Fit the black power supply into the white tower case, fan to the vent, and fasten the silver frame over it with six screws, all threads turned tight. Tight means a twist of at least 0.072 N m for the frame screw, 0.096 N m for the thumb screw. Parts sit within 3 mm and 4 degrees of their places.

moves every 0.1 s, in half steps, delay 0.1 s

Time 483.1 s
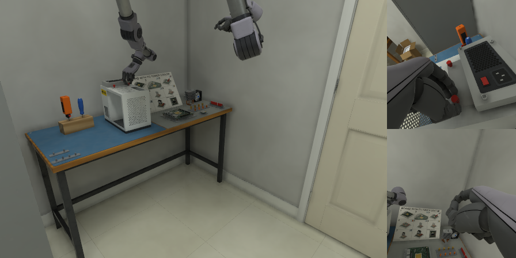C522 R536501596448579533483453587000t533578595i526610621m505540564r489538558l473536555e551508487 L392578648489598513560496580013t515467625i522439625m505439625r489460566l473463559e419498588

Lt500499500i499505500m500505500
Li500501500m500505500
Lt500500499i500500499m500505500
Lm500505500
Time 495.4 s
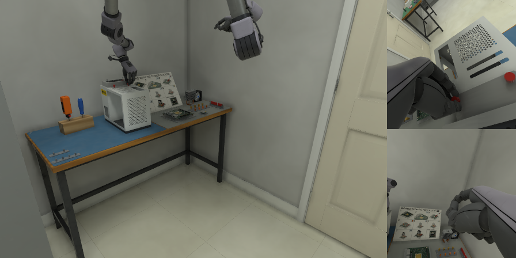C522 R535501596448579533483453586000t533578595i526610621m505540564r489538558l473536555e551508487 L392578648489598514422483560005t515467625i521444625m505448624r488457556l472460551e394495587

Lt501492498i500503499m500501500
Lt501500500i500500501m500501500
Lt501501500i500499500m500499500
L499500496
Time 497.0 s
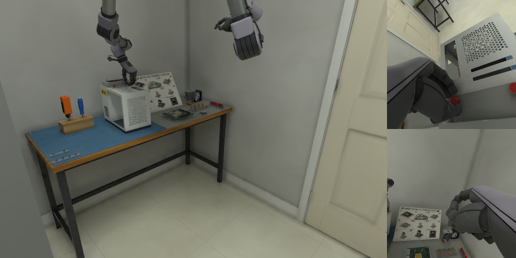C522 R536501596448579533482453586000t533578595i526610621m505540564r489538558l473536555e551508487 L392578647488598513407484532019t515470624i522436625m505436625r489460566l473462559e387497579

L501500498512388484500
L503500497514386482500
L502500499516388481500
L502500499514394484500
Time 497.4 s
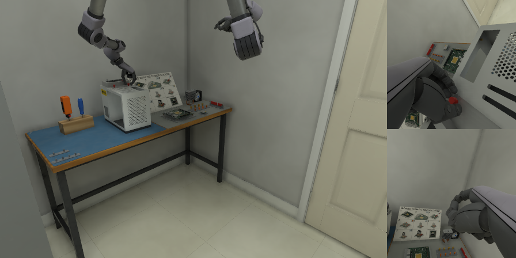C522 R535501596448579532482453587000t533578595i526610621m505540564r489538558l473536555e551508487 L392578647488598512411494455019t515470624i522436625m505436625r489460566l473462559e374500558

L504500499513402486500
L502498501513406488500
L502498501513414488500
L502498501513416488500
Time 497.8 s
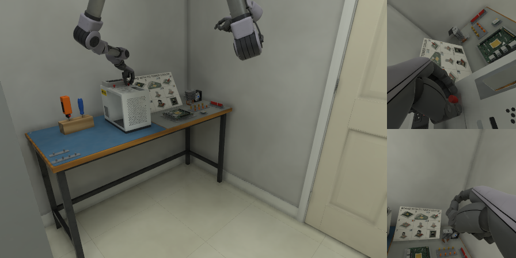C522 R536501596448579533482453587000t533578595i526610621m505540564r489538558l473536555e551508487 L392578647489599512465507407019t515470624i522436625m505436625r489460566l473462559e380505544

L504500501512416491500
L504500501512414491500
L505500503513408488500
L501500502513396488500
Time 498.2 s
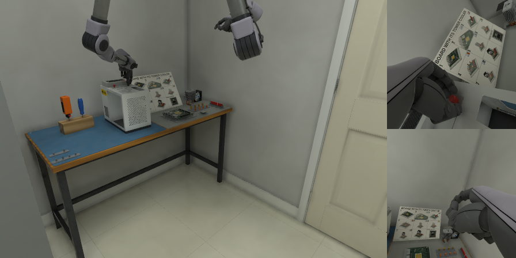C522 R535501596448579533483453587000t533578595i526610621m505540564r489538558l473536555e551508487 L393578647489599512519514403019t515470624i522436625m505436625r489460566l473462559e392510541

L501500504513390488500
L501498504515386486500m500500501
L501498504515384486500
L499500502513384486500
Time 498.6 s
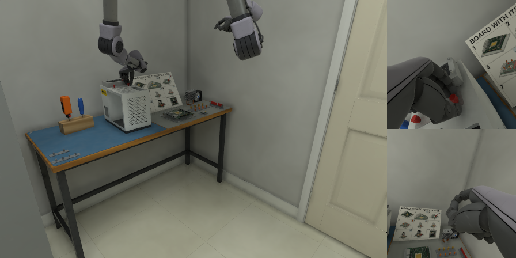C522 R536501596448579533483453587000t533578595i526610621m505540564r489538558l473536555e551508487 L393578648489598514589516456019t515470624i522436625m505436626r489460566l473462559e407513550

L499498502511386487500
L499498502511386487500
L501498502510384485500
L500498500510388485500
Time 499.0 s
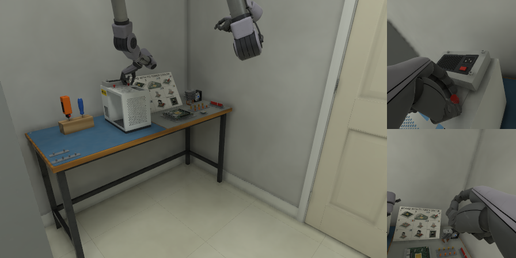C522 R536501596448579533483453586000t533578595i526610621m505540564r489538558l473536555e551508487 L393578648489598514593505535019t515470624i522436625m505436626r489460566l473462559e417508571

L499498498509396487500
L499498498507410488500
L500498500504444493500
L500498500501476496500
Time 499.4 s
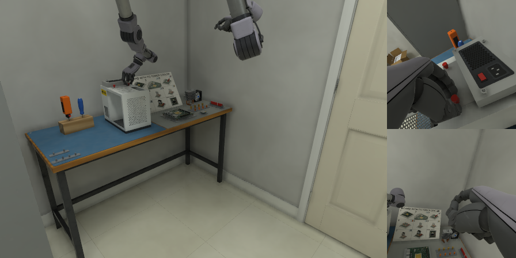C522 R535501596448579533483453586000t533578595i526610621m505540564r489538558l473536555e551508487 L392578648488598514564497577019t515470624i522436625m505436626r489460566l473462559e419499586

hold
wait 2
L500500500
Lt500497500i500501501m500504500
Lt500495500i500503501m500506500
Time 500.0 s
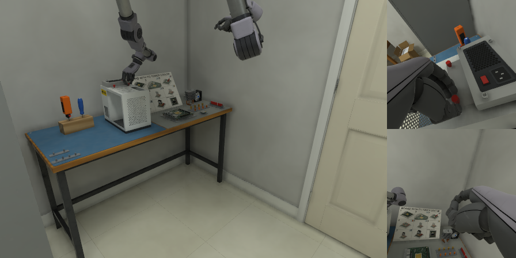C522 R536501596448579533483453587000t533578595i526610621m505540564r489538558l473536555e551508487 L392578648489598513562497578018t515470624i522436625m505437626r489460566l473462559e419499587

Lt500495500i500504500m500506500
Lt500495500i499507500m500506500
Lt499500500i499506500m500506500
Lt500501500m500506500
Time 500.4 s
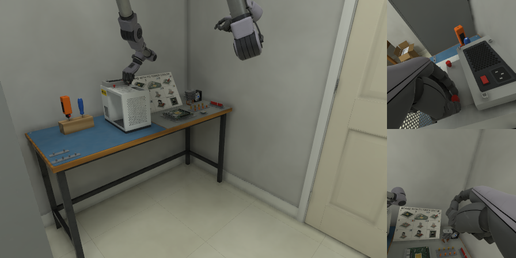C522 R536501596448579533483453586000t533578595i526610621m505540564r489538558l473536555e551508487 L392578648489598513562497578008t515466625i521441626m505445626r489460566l473462559e419499587

Lt501492498i500504498m500503498
Lt502482494i499507496m500505496r500500497l500500498
Lt502479493i499509496m500505496
Lt502483494i499509497m500503498r500500497l500500497
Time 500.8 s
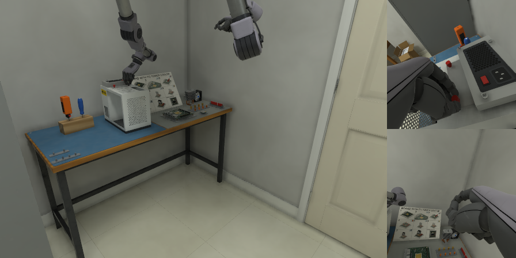C522 R536501596448579533483453586000t533578595i526610621m505540564r489538558l473536555e551508487 L393578648489598513563496578004t515464624i522441625m505449624r489460564l473462558e419499587

L499500498499512502500t502483494i499511496m500504498r500500497
L498500499496540507500t502481493i499513496r500500497l500500498
L499500498492572510500t503479492i499515495m500504499r500500497l500500498
L499500498489596513500t503479491i499515494r500499497l500500498
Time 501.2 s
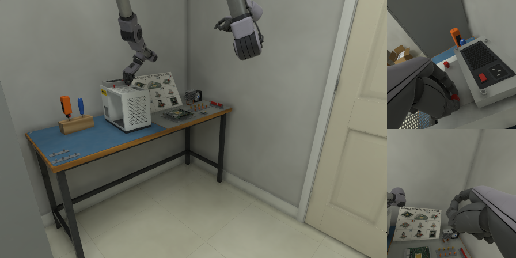C522 R536501596448579533482453586000t533578595i526610621m505540564r489538558l473536555e551508487 L393578648489598513581501559002t515462624i522440626m505451623r489460560l473462555e419503581

L500500500488608516500i499516494l500499498
L500500500488614516500m500501499r500499498l500499498
L500500500488614516500
L500500500488614516500i499518493r500499498l500499498
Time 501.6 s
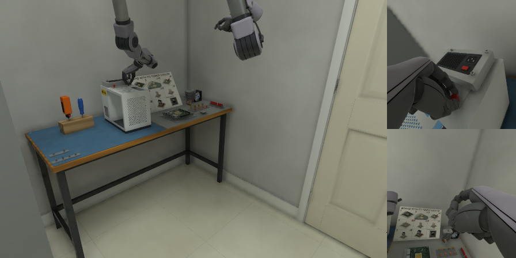C522 R536501596448579532482453587000t533578595i526610621m505540564r489538558l473536555e551508487 L393578648489599512598513484000t514461623i522439626m505451623r488459557l473461553e414511560

L500500500490616515500
L501498502490616515500
L502498501490616515500t504484494i499517493m500501500r500499499l500499499
L504500501489610513500t503489496i499515494m500499501
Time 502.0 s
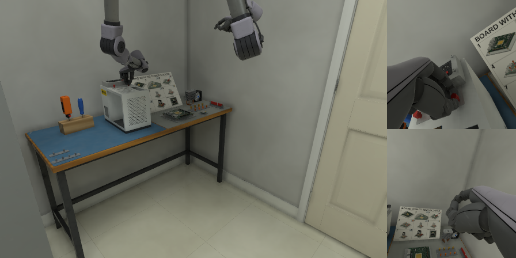C522 R535501596448579532482453587000t533578595i526610621m505540564r489538558l473536555e551508487 L392578647488598512553517417000t514460623i522439626m505450623r488458556l472460551e400512543

L504498501489608513500t503488496i499516494
L507498502489598511500t503486495i499517494m500501500
L507500502490590509500t503483494i498518493m500502499
L508500500490586509500t503482493i498519493
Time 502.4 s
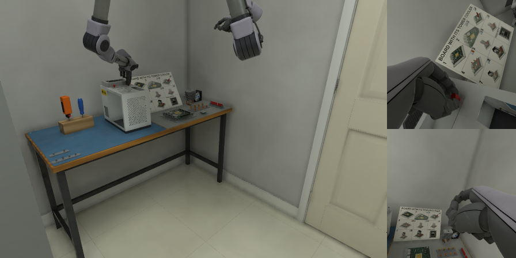C522 R535501596448579533483453586000t533578595i526610621m505540564r489538558l473536555e551508487 L391578647487598513484511402001t515461624i522439626m505451624r488457555l472460551e385508541

L508500500490584509500t503480492i498520493m500502499
L510502499488584509500m500501499
L510502497486590510500i498520492m500499500
L511502495486598510500t502479491m500496502
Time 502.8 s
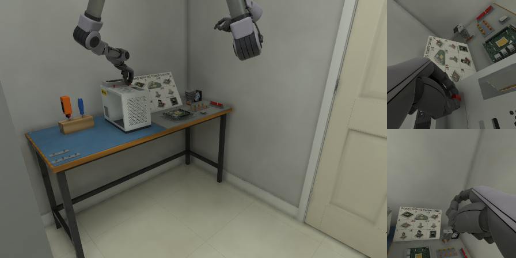C522 R535501596448579533483453586000t533578595i526610621m505540564r489538558l473536555e551508487 L391578648487598514437503422000t516462624i522440626m505455622r488457555l472460551e375502550

L509502495486596510500m500493504
L509502495486588510500
L511502495489566507500t500479491i498520492m500490506
L511502495492536502500
